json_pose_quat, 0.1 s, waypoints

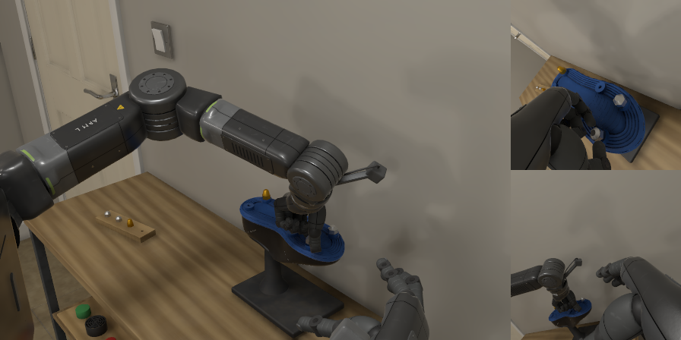R 463 -100 356, -21 95 -22, 93 27 25, 96, tips 15 -12 123, 21 106 124, 4 106 125, -13 107 122, -28 104 102. L 529 245 206, 0 0 -100, -4 -100 0, 11, tips 17 -28 107, 17 -65 108, 6 -44 74, -10 -40 66, -21 -39 59. Base. Camera 246 -622 785, 20 88 -43, 97 -24 -6
{"right": {"position": [0.463, -0.100, 0.356], "rotation": [0.433, -0.406, -0.667, -0.450], "gripper": 0.096, "thumb": [0.015, -0.012, 0.123], "index": [0.021, 0.106, 0.124], "middle": [0.004, 0.106, 0.125], "ring": [-0.013, 0.107, 0.122], "little": [-0.028, 0.104, 0.102]}, "left": {"position": [0.529, 0.245, 0.206], "rotation": [0.002, -1.000, 0.018, 0.002], "gripper": 0.011, "thumb": [0.017, -0.028, 0.107], "index": [0.017, -0.065, 0.108], "middle": [0.006, -0.044, 0.074], "ring": [-0.010, -0.040, 0.066], "little": [-0.021, -0.039, 0.059]}, "base": [0.000, 0.000, 0.000]}

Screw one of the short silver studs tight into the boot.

{"right": {"rotation": [0.433, -0.406, -0.667, -0.451]}, "left": {"position": [0.529, 0.245, 0.205], "gripper": 0.010, "thumb": [0.017, -0.031, 0.107], "index": [0.018, -0.063, 0.108], "middle": [0.006, -0.044, 0.075], "ring": [-0.010, -0.041, 0.065]}, "base": [-0.001, 0.000, 0.000]}
